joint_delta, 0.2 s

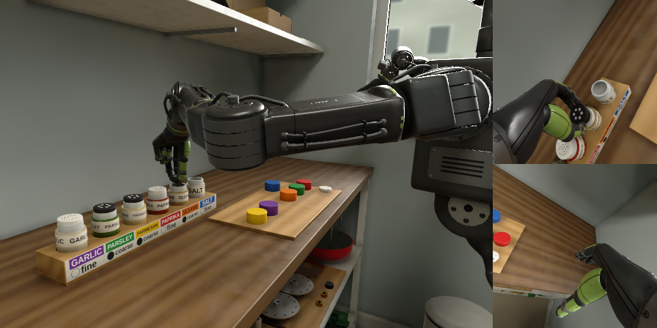R joints 87 78 -60 113 -101 85 -147, 453 -368 255, 0 -1 -100, 100 0 0, 96, tips 15 -12 123, 21 106 124, 4 106 125, -13 107 122, -28 104 102. L joints 74 57 -66 85 71 -62 14, 596 332 123, 2 1 -100, -97 23 -2, 34, tips 15 -21 124, 24 -70 125, 6 -70 125, -10 -42 56, -22 -42 51. Torso joints 421. Base. Camera -132 811 333, 69 -69 -21, -70 -71 2

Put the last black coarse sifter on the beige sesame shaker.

L489504498509488514507485t501483496i499509498m500509497r500500500l501501501
